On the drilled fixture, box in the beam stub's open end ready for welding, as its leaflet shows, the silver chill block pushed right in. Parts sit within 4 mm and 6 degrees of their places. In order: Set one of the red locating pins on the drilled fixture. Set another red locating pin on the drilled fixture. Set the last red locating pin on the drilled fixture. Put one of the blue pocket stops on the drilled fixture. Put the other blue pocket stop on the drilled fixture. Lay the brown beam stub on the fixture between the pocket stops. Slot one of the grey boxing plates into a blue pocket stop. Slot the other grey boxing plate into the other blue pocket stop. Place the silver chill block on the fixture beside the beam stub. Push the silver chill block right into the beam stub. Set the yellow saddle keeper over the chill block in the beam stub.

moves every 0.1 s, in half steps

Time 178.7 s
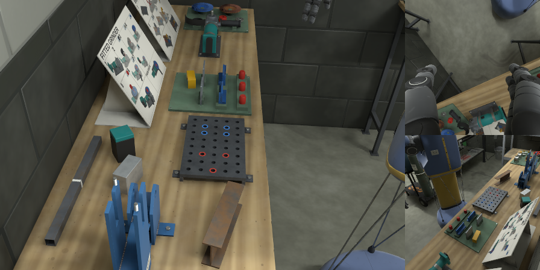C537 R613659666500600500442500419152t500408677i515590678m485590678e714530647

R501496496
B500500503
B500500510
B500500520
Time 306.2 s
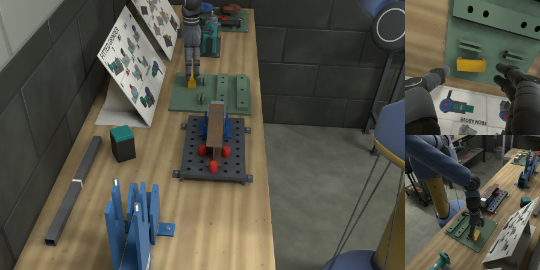C537 R488698617500600500511500401100t500438677i515560678m485561678e580550632

R502508498
R504506499
R504502501
hold
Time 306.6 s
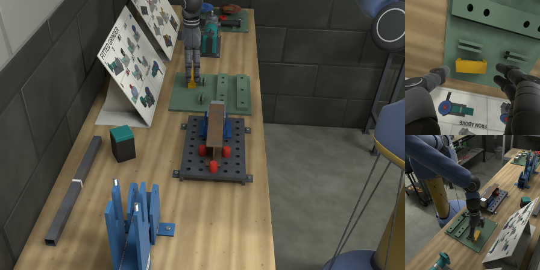C537 R489700617500600500511500401100t500438677i515560678m485561678e579551632

R502498498
hold
hold
hold
R503508503t500507500i500495500m500495500
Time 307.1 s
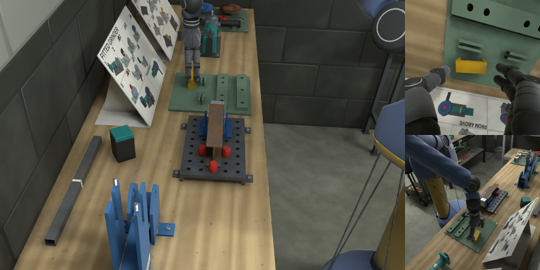C537 R489701617500600500511500401100t500438677i515560678m485561678e579551632

R505518507498500500500
R505524505
R503522503t500501500i500495500m500495500
R502522498i500495500m500495500
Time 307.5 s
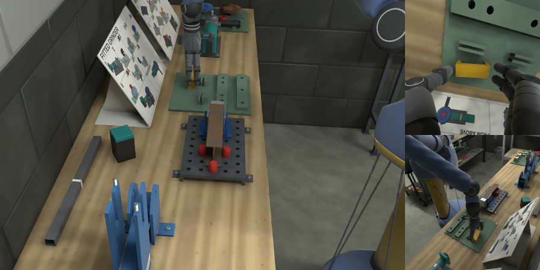C537 R489706618500600499511499401089t500445677i515555678m485556678e577554633

R502520498t500495500i500495500m500495500
Ri500495500m500495500
R504500501i500495500m500495500
Ri500495500m500495500
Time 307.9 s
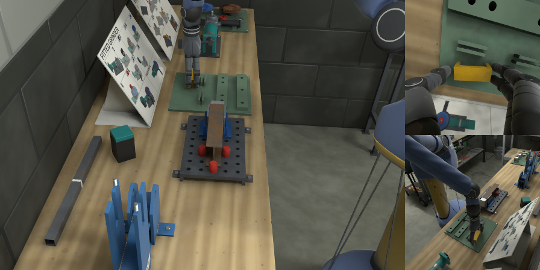C537 R489709618500600500511499401087t500440677i515549678m485550678e576556633

Ri500495500m500495500
Ri500499500m500495500
Rt500505500i500498500m500498500
Rt500514500i500492499m500492499
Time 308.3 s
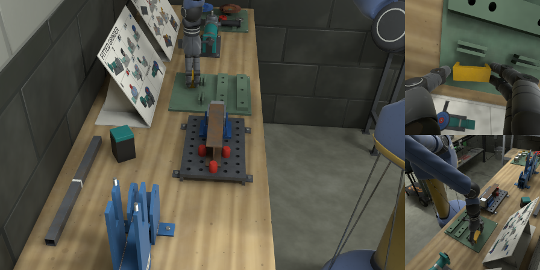C537 R489709618500600500511500401083t500441677i515547678m485546678e576556633

Rt500524498i500484497m500485497
Rt500527496i500480496m500480496
hold
R502492498t500529494i500476495m500476495
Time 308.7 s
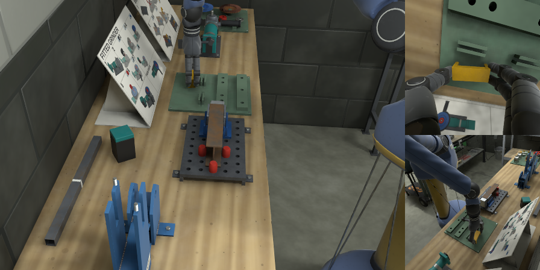C537 R489709618500600500511500401070t500450676i515543678m485542678e576556633

R502476498
R502454498
R502430498
R502410498500498500500
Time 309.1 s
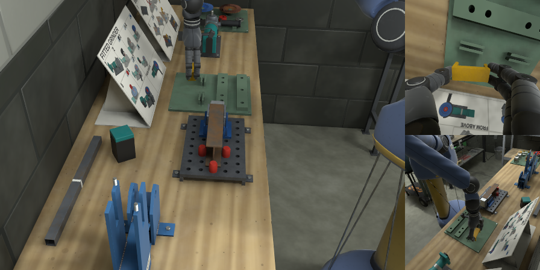C537 R489699618500600500511500401070t500450676i515542678m485542678e580551632

R504394491500494500500
R509392479500490500500
R515412454500478500500
R519438435500468500500
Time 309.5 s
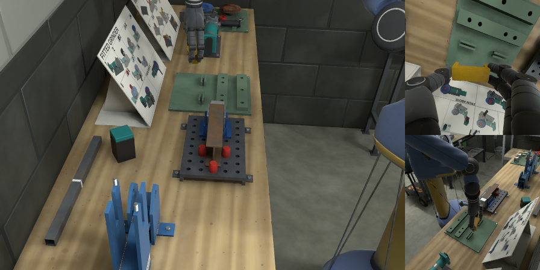C537 R491679611499600500523500403070t500450676i515542678m485542678e587539628

R522468423498464498500
R522486421498462498500e487486485
R525496419498462500500e485490486
R527496420500462500500
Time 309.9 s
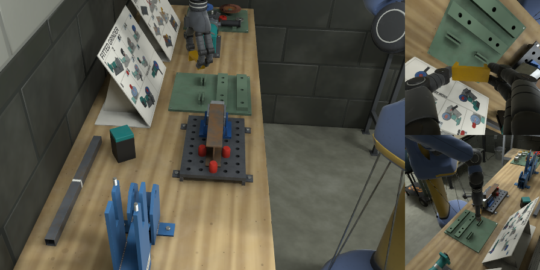C537 R495677594500600500549500413070t500450676i515542678m485542678e586534624

R525494419500462500500
R525494419498460500500
R524496421498462500500
R524496421498462500500
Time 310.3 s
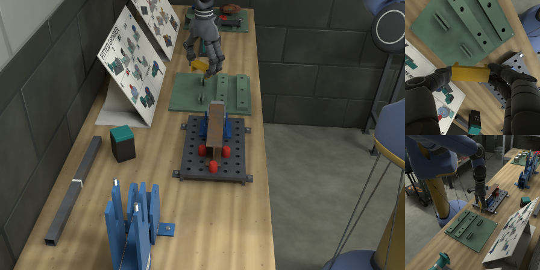C537 R500677577500600501572500431070t500450676i515542678m485542678e583533622

R525494419498462500500
R525494419498462500500
R527494420498462500500e471500483
R527496420500462500500
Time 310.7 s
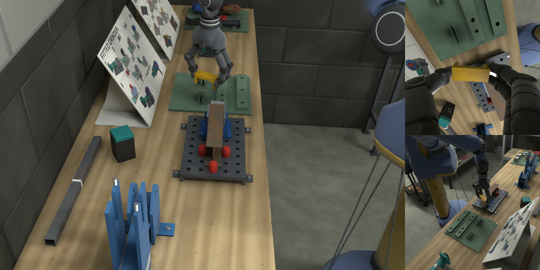C537 R504677560500600500589500454070t500450676i515542678m485542678e578532618

R524494421500462500500
R524496421498462500500
R524496423498462500500
R523498427498464500500
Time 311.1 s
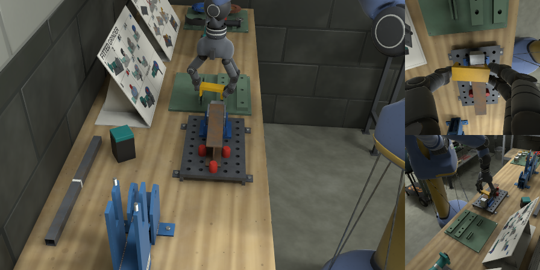C537 R509677543500600501598500481070t500450676i515542678m485542678e570532614

R520504439498472500500e465508482
R516510456498480500500e471510485
R509512477498488500500
R504510493
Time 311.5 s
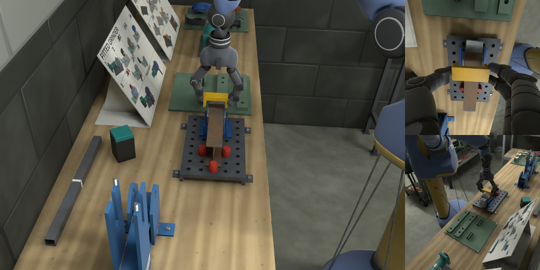C537 R511680535501600500600499495070t500450676i515542678m485542678e563533610

R502506498
hold
hold
hold
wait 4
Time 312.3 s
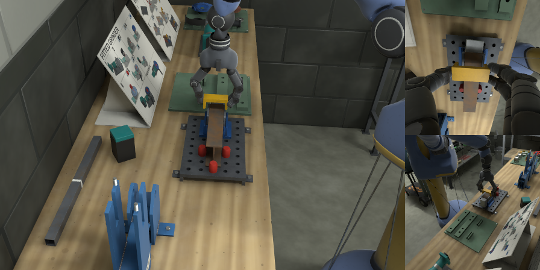C537 R511681535501600500600499495070t500450676i515542678m485542678e562534610

hold
R506502499
R510510500
R510512500502500502500
R506508501
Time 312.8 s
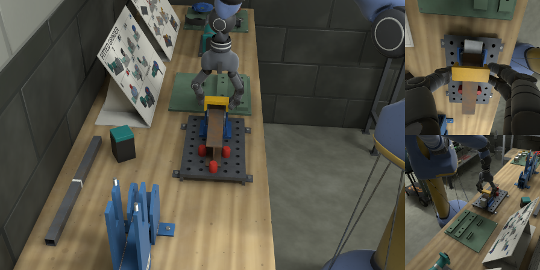C537 R512683535500600500600500494070t500450676i515542678m485542678e561535611

R504508499
R504510499
R504514499
R502518498
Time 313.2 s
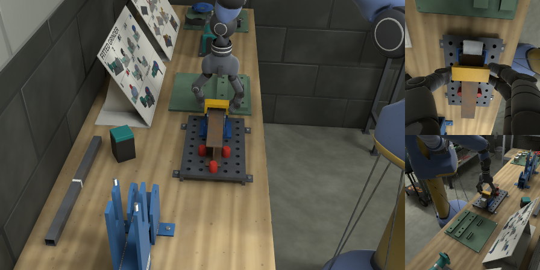C537 R512687536500600500600500495070t500450676i515542678m485542678e559537611

R502518498
R502516500
R502508500500500500500
hold
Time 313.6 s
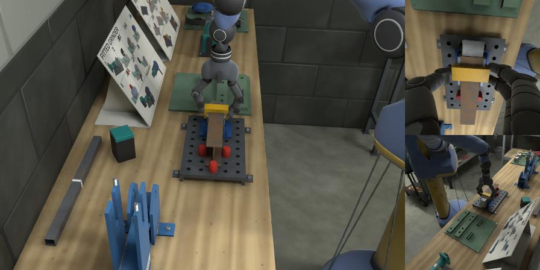C537 R512691536500600500600500495070t500450676i515542678m485542678e557540611

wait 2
R502500498t500515498i500488498m500488498
Rt500499500i500499500m500499500
Rt500498500i500501500m500501500
Rt500498500i500503500m500503500
Rt500497500i500504500m500504500
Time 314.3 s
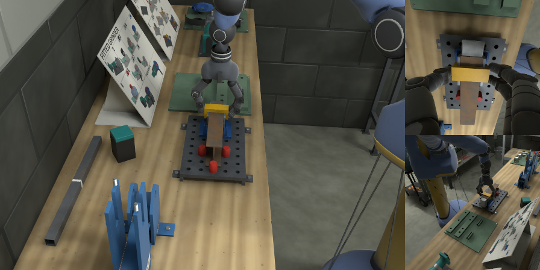C537 R512691536500600500600500495074t500447676i515544678m485544678e557541611

Rt500493500i500511500m500511500
Rt500488500i500516500m500516500
Rt500492500
Rt500497500m500508500
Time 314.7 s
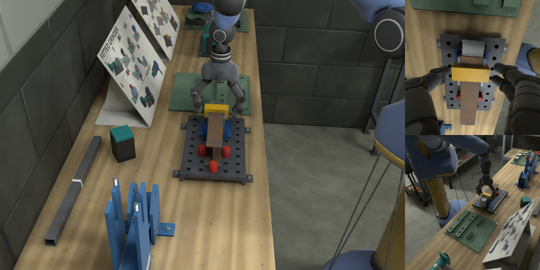C537 R512691535500600500600500495098t500437676i515558678m485558678e556541611

hold
hold
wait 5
R502486498
R502470498
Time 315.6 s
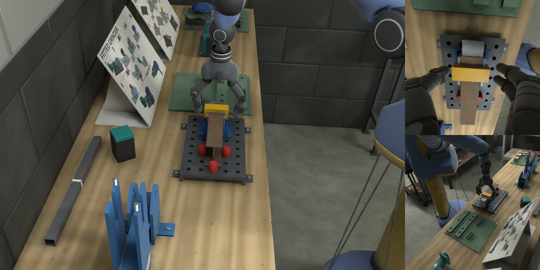C537 R512690535500600500600500495101t500437676i515561678m485560678e557540611

R504448499e529468498
R504428499e542456497
R502418498e548454497
R502420500e546460498
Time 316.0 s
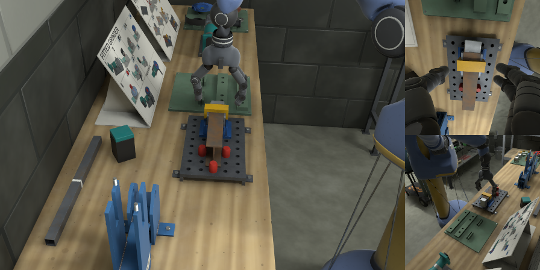C537 R512677535500600500600500495101t500437676i515561678m485560678e566531610

R502434500e537470498
R500450500e527480498
R500470498e515490499
R502484498
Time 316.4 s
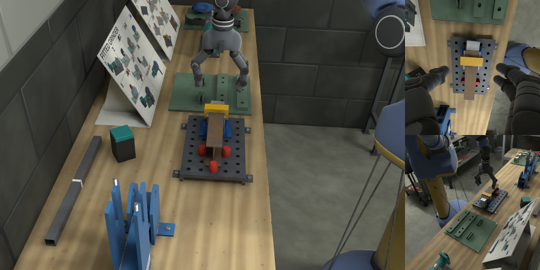C537 R512666536500600500600500495101t500437676i515561678m485560678e572525609

hold
hold
R502498498
hold
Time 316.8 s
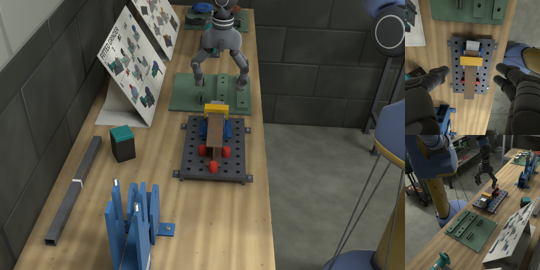C537 R512666536500600500600500494101t500437676i515561678m485560678e573525609

hold
hold
hold
hold
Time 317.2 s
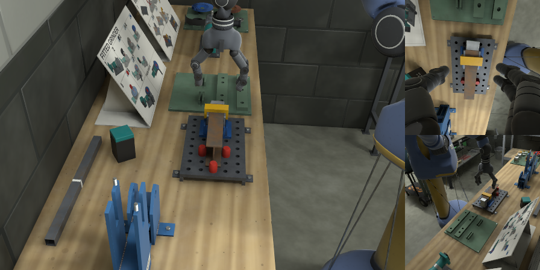C537 R512666536500600501600500494101t500437676i515561678m485560678e572525609

done
